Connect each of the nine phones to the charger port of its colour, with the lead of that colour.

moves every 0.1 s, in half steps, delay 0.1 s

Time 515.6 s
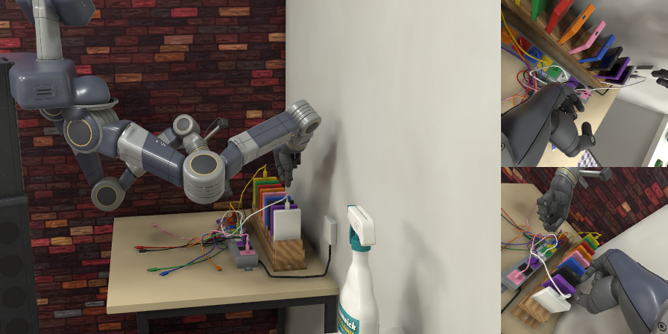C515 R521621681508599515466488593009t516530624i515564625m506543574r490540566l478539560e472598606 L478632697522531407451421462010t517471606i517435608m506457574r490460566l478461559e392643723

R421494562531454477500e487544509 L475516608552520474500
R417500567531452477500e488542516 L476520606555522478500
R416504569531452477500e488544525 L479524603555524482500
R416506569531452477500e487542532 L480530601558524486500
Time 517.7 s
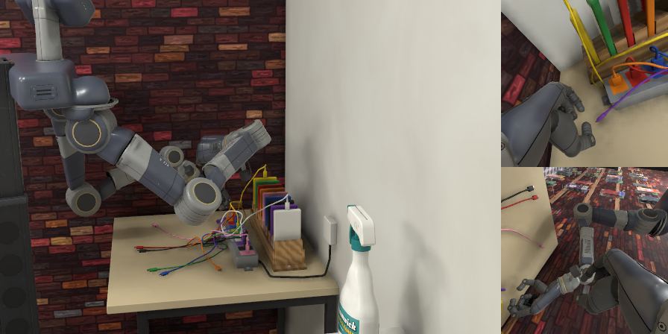C515 R468623729488552585401498488009t516530624i515564625m506543574r490540566l478539560e466620629 L470674765512599492406509466010t517471606i517435608m506457574r490460566l478461559e371650731

hold
hold
L501502498493502497500t500499500i500502500
L501504498485502495500t501496499i501504499m500500499r500500499l501500499
L499506497479502492500t500498500i500502500m500500501r500500501l501500500
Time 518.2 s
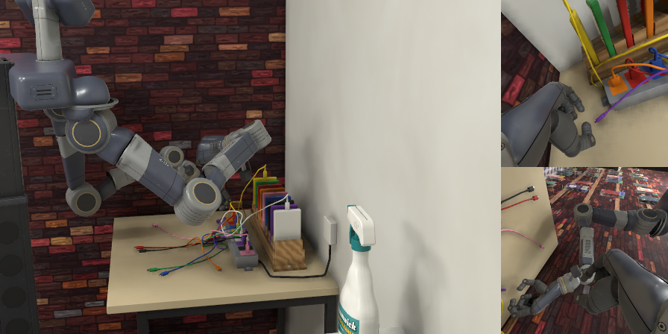C515 R468623729488552585401498488009t516530624i515564625m506543574r490540566l478539560e466620629 L470674765513599490406509466010t517471606i518435608m506457574r490460566l478461559e372650731

L500508496479504492500t500500501i500500501
L501514494481504493500t500501501i500499501r500500501
L502514492486502493500i500499500
L502518487491502496500
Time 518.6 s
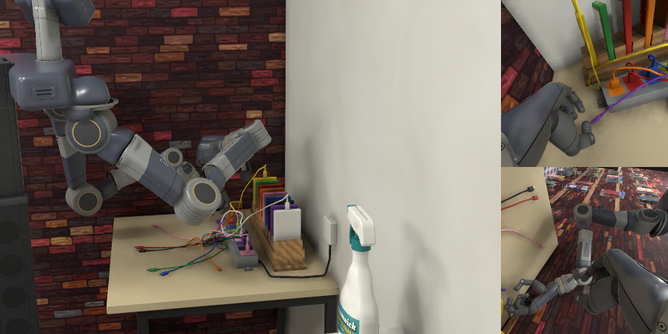C515 R468623729488552585401498488009t516530624i515564625m506543574r490540566l478539560e466620629 L471676763518595475406509467008t518469607i518437608m506457574r490460566l479461559e372650732

L502522487495502497500
L501524489
L501520494
L499512497
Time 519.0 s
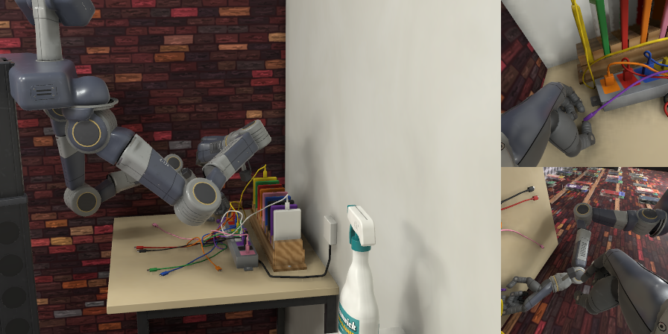C515 R468623729488552585401498488009t516530624i515564625m506543574r490540566l478539560e466620629 L472680761519593470406509468008t518469607i518436608m506457574r490460566l479461559e371650731

L498504499
hold
Lt499501500
Rt499494500i500505500 Lt499496500i500504500
L496502498i500505500
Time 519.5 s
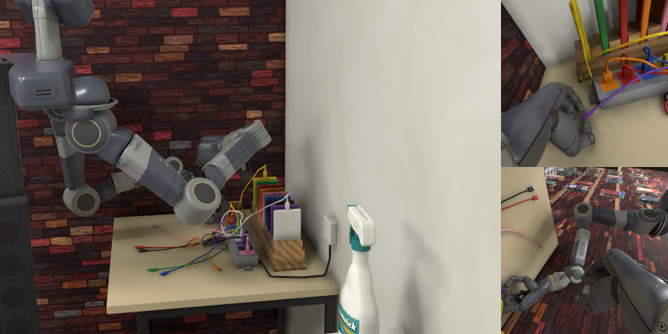C515 R468623729488552585401498488009t516530624i515565625m506543574r490540566l478539560e466620629 L472682761520593470406509468008t518469606i518436608m506457575r490460566l479461559e370650731

Li500505500
Li501505500
Lt500499501i501505500
Lt500499501i501505500
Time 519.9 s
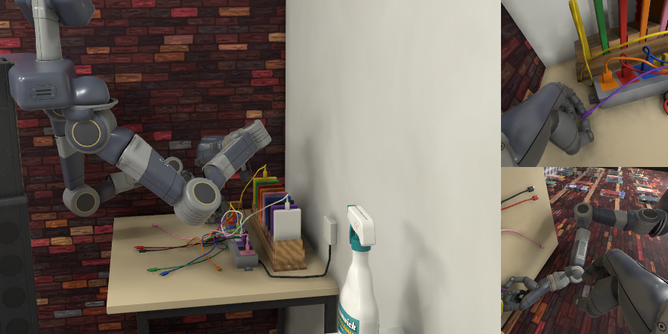C515 R468623729488552585401498488017t515524624i515569625m506543574r490540566l478539560e466620629 L472682761520593470406509468000t518465606i518442608m506457574r490460566l479461559e370650731

L497500501t500498501i501506500
L498494499t500501500i500502499
L498484499t500498498i500503497m500500498r500500498l500500499
L498474499t501495496i501505495m500500497r500500497l500500497
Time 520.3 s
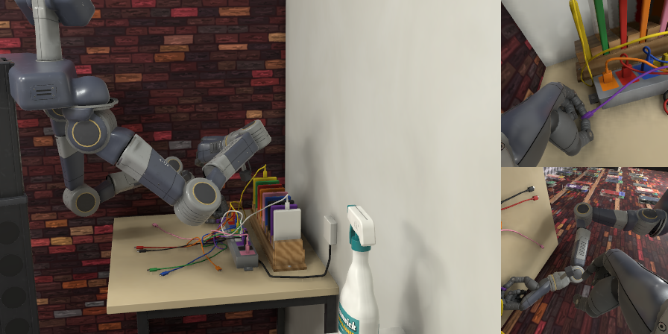C515 R468623729488552585401498488017t515524624i515569625m506543574r490540566l478539560e466620629 L471681761519593470406509468000t518465607i519445609m506457574r490460566l479461559e370650731

R496500498 L498466499t500497498i500503498m500500497
R494508490499502502500 L495454502501498503500m500500497r500500497
R493518483500504504500 L490442502502498505500m500500497r500500497l500500498
R491520496500506504500 L484422497507496514500m500500497l500500498
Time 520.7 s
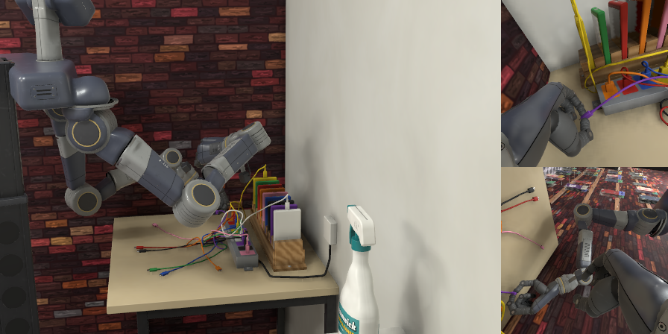C515 R468624728489552585401496489017t515524624i515569625m506543574r490540566l478539560e466621629 L471673761519594471406508467000t518464605i519446608m506457571r490460563l479460557e371650732

R491518514500506504500 L477406489508496521500t500497500m500500497r500500497l500499498
R495510515498504504500 L475402473497502512500i501504499m500500497r500499498l500499498
L476412457482510500500t501496499i501504498m500500497r500499498l500499498
L482428436473520492500t501495498i501505497m500500497r500499498l500499498
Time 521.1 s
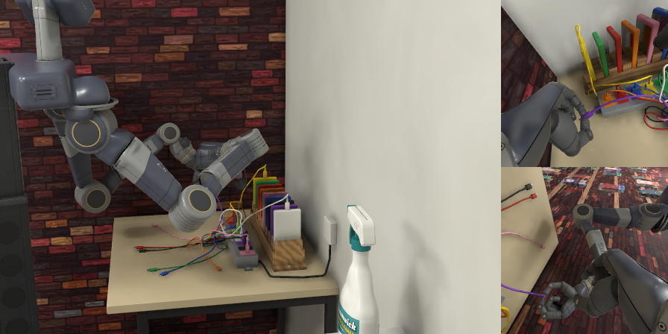C515 R467627729490552585400493493017t515524624i515569625m506543574r490540566l478539560e463624628 L466654757510595471406500467000t517464606i519446608m506457567r490460560l479459554e378648734

L491444422469526490500i501506496r500499498l500499498
L500464427476524495500t501494497m500499498l500499498
L506482441486520502500t501493497i502507496r499499498
L504494464494512504500t500494497i501506496
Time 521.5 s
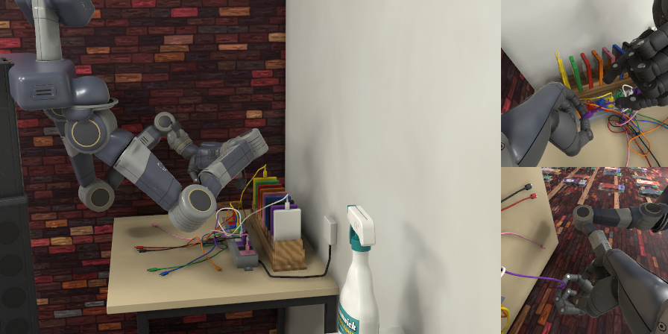C515 R467627729490552585400493493017t515524624i515569625m506543574r490540566l478539560e463624628 L465643741508588452401500483000t518464606i519446608m506456564r490459557l478458552e381648735

Lt500497499i500504498m500499499r499499499
Lt500498499i499503498r500499500
Lm500500501r500499501l501501501
Lr500500501
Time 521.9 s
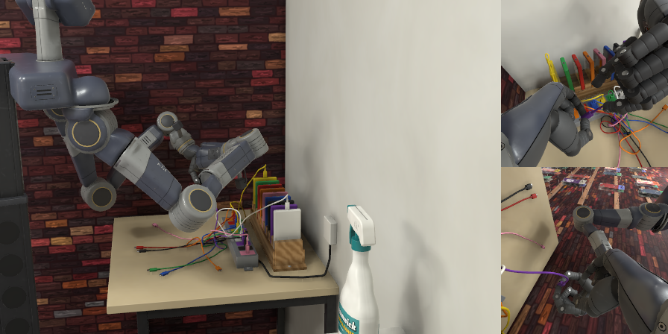C515 R467627729490552585400493493017t515524624i515569625m506543574r490540566l478539560e463623628 L465643738505587451401498486000t517464606i519446608m506455563r490458556l478458551e382647735

hold
R494508508503504499500t500501500i500499500
R487522523508514502500t501506499i501495499m500500499r500500498l500500499
R485534526508516502500t500501500i500499500m500500501r500500499l501500500
R489540519t500505499i500495499m500500499r500500499l501500499e480520499
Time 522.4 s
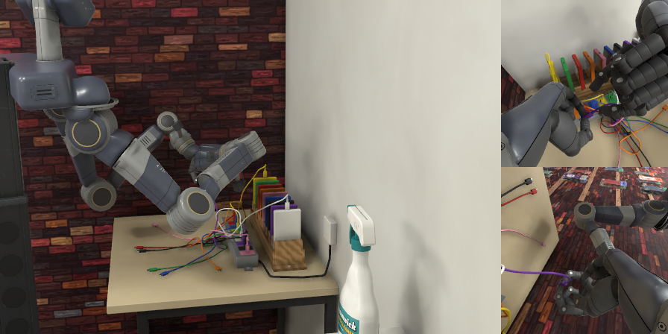C515 R466630732494550586400493497015t515525624i516568625m506543574r490540566l478539560e461626628 L465643738505587451401498486000t517464606i519446608m506456564r490458557l479459552e382647735

R493536510t500499501i499501501m500500501r500500501l500500501e491508500
R496526503t500501500i500498500m500501500l500499500
R498514499t500498501i500502501m500500501l500500501
Ri500501500
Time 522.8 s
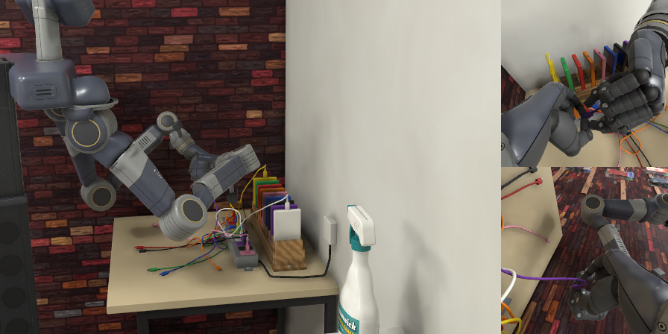C515 R465637735497548587400493500012t515527624i515567625m506543574r490540566l479539560e458630628 L465643738505587451401498486000t517464606i519446608m506456564r490458557l479459552e382647735

Ri499501500
hold
hold
R500500500504500502500t500505500i500496500
R499500502505500503500
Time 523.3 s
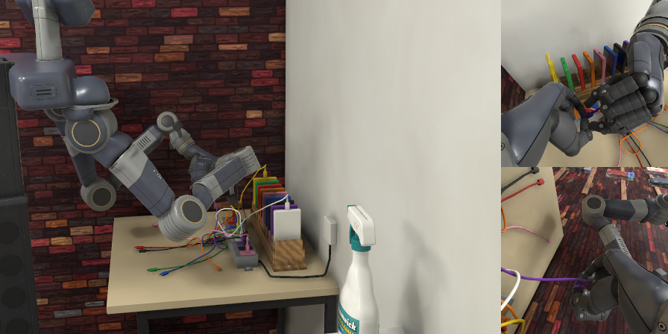C515 R465638735497548588400493500014t515526624i515567625m506543574r490540566l479539560e457630628 L465643738505587451401498486000t517464606i519446608m506456564r490458557l479459552e382647735

Ri500495500
R497500501t500504500i501495500
Rt500503500i501495500 Lt502497499i501504498
Rt500504500i501494500 Lt502496498i501505497
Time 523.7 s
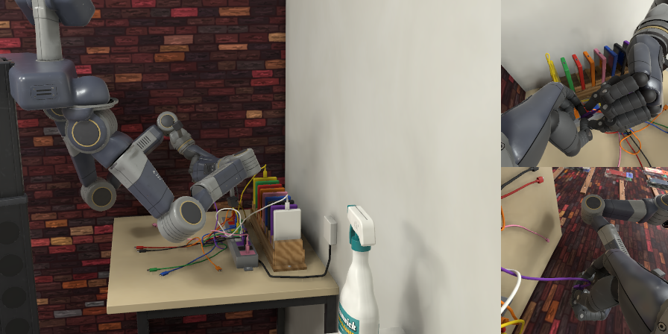C515 R465638735496546588400492500006t515532624i515564626m506543574r490540566l479539560e457630628 L465643739505587451401498486000t517463606i519446608m506456564r490458557l479459552e382647735

Rt500504500i501493500 Lt502495498i501506497m500500499r500499499l500499499
Rt500504500i501493499
R500500500t500504500i501491499 Lt502494497i501507496
Rt500499500i501491499 Lr500500499
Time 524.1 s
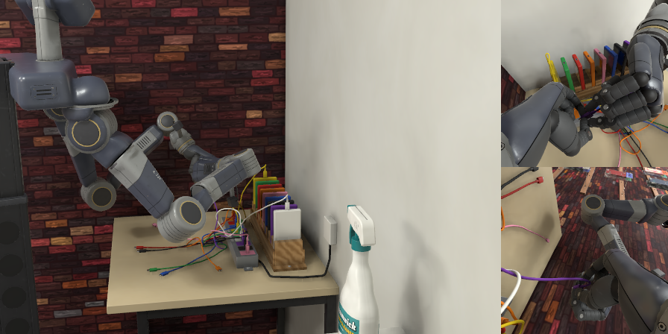C515 R465638735496546589400492500000t515536624i516559626m506543574r490540566l479539560e457631628 L465643739505587451401498486000t517463606i519446608m506456563r490457557l478458551e382647735

Lm500499499
Rt500503499i501495498l500500499
Rt500510497i501490496m500500498r500500498l500500498
Rt501514496i502487495m500500497r500500497l501500497
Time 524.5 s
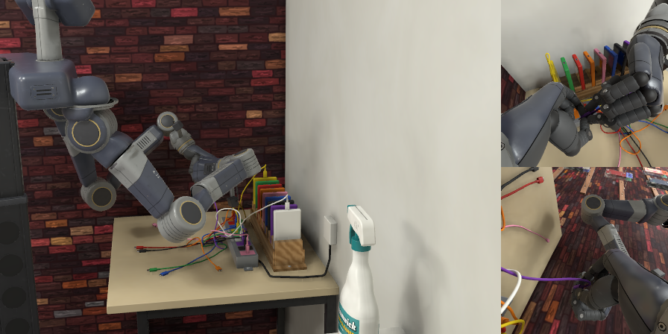C515 R465638735496546589400492500000t515536624i516555626m506543574r490540566l479539560e457630628 L465643739505587451401498486000t517463605i519446608m506455562r490457556l478458551e382647735

Ri502486495m500500497r500500497
Ri502487495m500500497r500500497l501501497
Rm500500497r500500497
Rm500500497r500500497l500500498 Lt502495498i501506497
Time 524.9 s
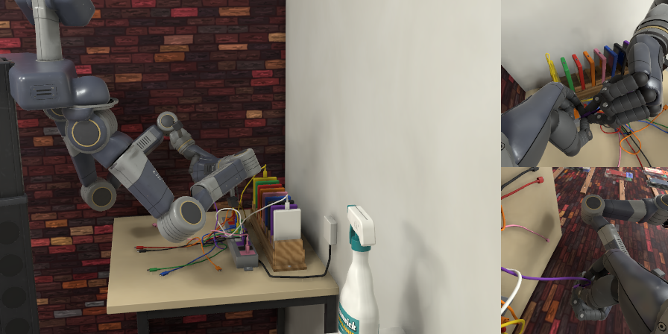C515 R465638735496546588400492500000t515538624i516555626m506543571r490540562l479540556e457630628 L465643739505587451401498486000t517463605i519446608m506455562r490457556l478458551e382647735

Rm500500497r500500497l500500498 Lt501498499i501502499
L498498499t500501500i500499500
Rm500500497r500501497l500501498 Lt500503500i500498500
Lt500504501i499497500
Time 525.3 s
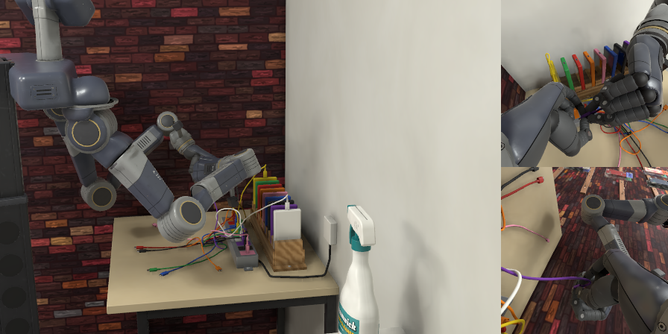C515 R465638735496546588400492500000t515538624i516555626m506543567r490540559l479540554e457630628 L465643739505587451401498486000t517463605i519445609m506455562r490457556l478458551e382647735

Rm500500497l500501498 Lt500505500i499496499
Lt501509501i499490499m500501505r500501502l501502502
Rm500501498r499501499 Lt501510501i499492499m500502507r500502506l501503503
Lt501506501i499495500m500501508r500501505l501502506
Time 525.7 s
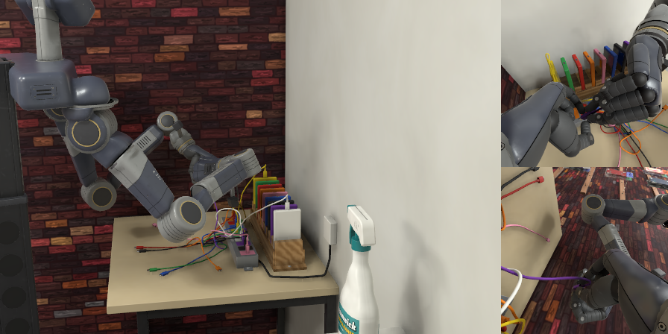C515 R465638735496546588400492500000t515538624i516554626m506544564r490541557l478541552e457630628 L465643739505587451401498486009t517471606i518438608m506455565r490458557l479459552e382647735

Lt501499500m500501507r500501503l500501505
Rm500501499r500502499l500501499 Lt500496500r500500502
Lm500500503r500500502l500500502
Li500501500r500500502l500500502
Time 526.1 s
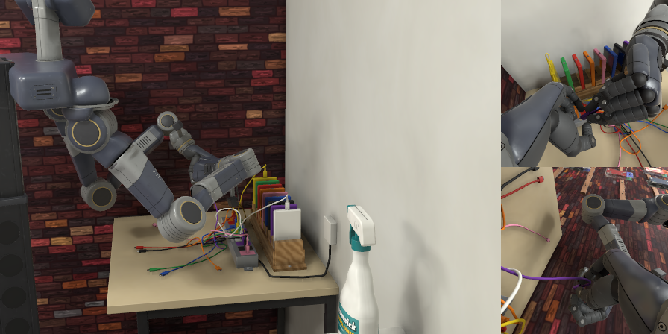C515 R465638735496546588400492500000t515538624i516554626m506545563r490542556l478542551e457630628 L465643739505587451401498486011t517472606i517435608m506457573r490459562l479461557e382647735

L497496501r500500502
L497494505r500500502
R496498498 L497488510r500500502
R498496495 L498484514
R498492490 L497476521
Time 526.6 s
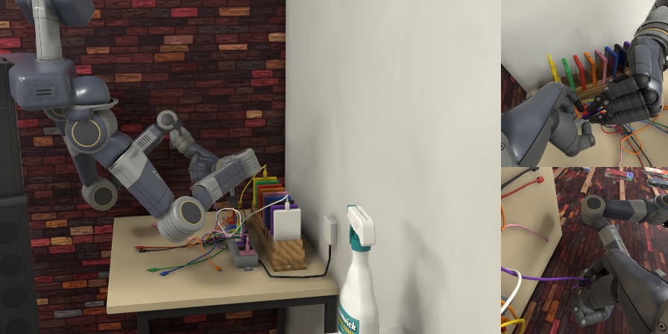C515 R465638735496546588400492500000t515538624i516554626m506545563r490543556l478542551e457630628 L465642740505587451401498486010t517471606i517435608m506457574r490459565l478461559e383647736

R501488485500502500500 L495472524
R510484478496510505500 L495482515
R523480471487522509500 L497492505
R543480461477534516500 L498498499
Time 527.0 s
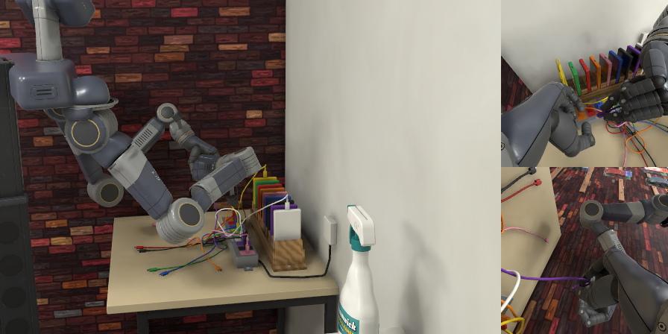C515 R466636732498547588401490503000t515538624i516554626m506545563r490543556l478542551e456631626 L465637744505587451401498486010t517471606i517435608m506457574r490459566l478461559e387645738

R562480450473544520500e506486461 L500498496499500502500
R573480444471550524500e508482455 L502490486493496510500
R574482442471552524500e508480460 L505482471485490517500
R571482439474552523500e507480461 L513480444476482526500
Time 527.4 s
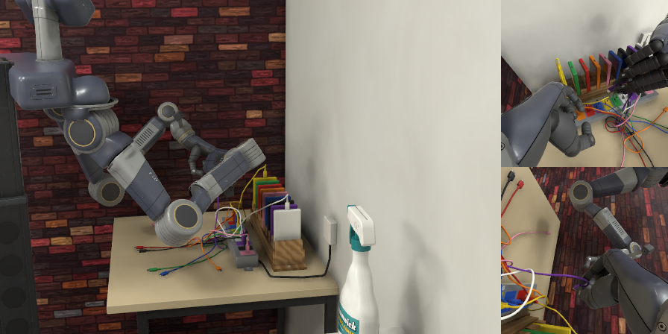C515 R479632721516564575409480536000t515538624i516554626m506545563r490543556l478542551e456629618 L465636743503586449401495485010t517471606i517435608m506457574r490459566l478461559e389644739

R568482437474552521500e507478461 L519482418468478535500
R566482436475554519500e508476464 L521488401464476538500
R559482442477552516500e511474468 L522492404466478535500
R535488464487532509500 L513496440479486521500
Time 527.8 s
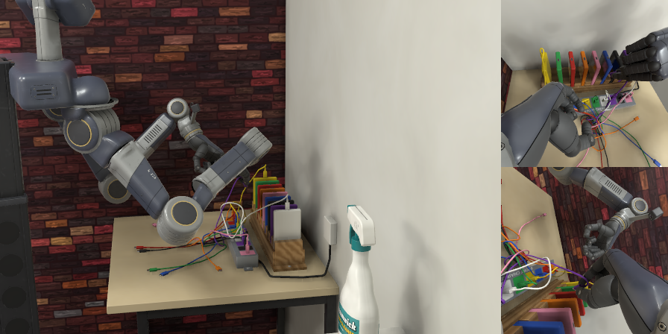C515 R495629707529581551434478572000t515538624i516554626m506545563r490543556l478542551e458624609 L468633726493572431409467475010t517471606i517435608m506457574r490459566l478461559e396642736

R510494489496512505500 L502498481492494507500
L497498501
hold
L497498501500500500500
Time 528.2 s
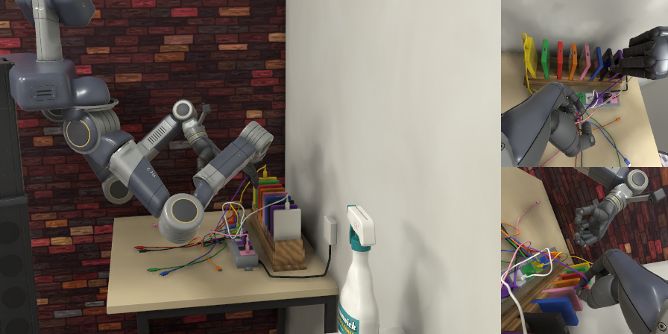C515 R500628702532585542447480582000t515538624i516554626m506545563r490543556l478542551e459622607 L470632718491564424414456473010t517471606i517435608m506457574r490459566l478461559e398641733

hold
hold
hold
R496498500
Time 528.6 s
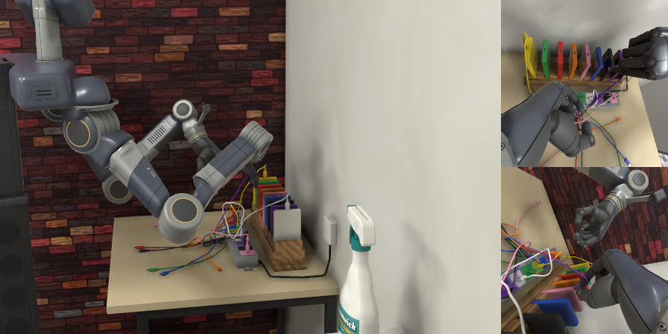C515 R500628702532585542447480582000t515538624i516554626m506545563r490543556l478542551e459622607 L470632718491564424414456473010t517471606i517435608m506457574r490459566l478461559e398641733

hold
hold
hold
R511496485494512504500 L508500460486490515500
R526492473488526507500 L519500418470478530500
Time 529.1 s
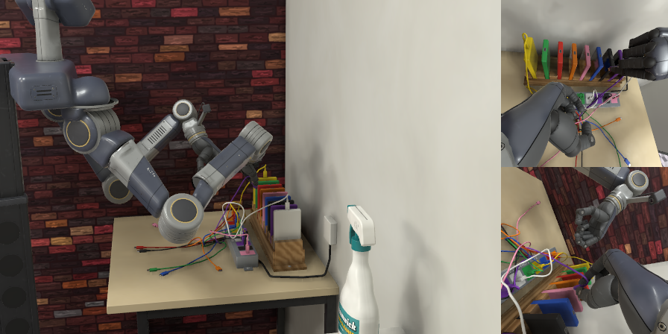C515 R500628702532585541447480583000t515538624i516554626m506545563r490543556l478542551e459622607 L471632717491563423415454472010t517471606i517435608m506457574r490459566l478461559e398641733

R534490465485532508500 L524502403464474538500
R533490467486532507500 L523504409466472539500
R533494472486532507500 L522504417468472540500
R534496474485530508500i502489496 L520504425469472541500
